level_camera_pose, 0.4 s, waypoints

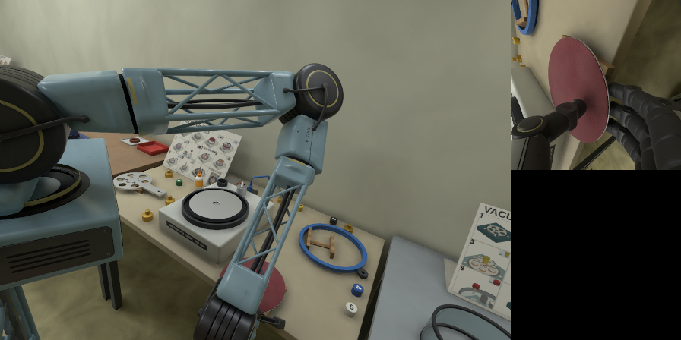R 51 605 462, 17 70 69, -16 71 -68, 27, tips 0 -26 176, 30 24 178, 0 25 178, -30 24 178. Base. Camera 630, 5 41 91, 99 -13 0
R513651366517570569484571432027t500500500i500500500m500500500r500500500 B500500500

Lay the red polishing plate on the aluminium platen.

R513651367517570569484571432026t500501500i500499500m500498500r500499500
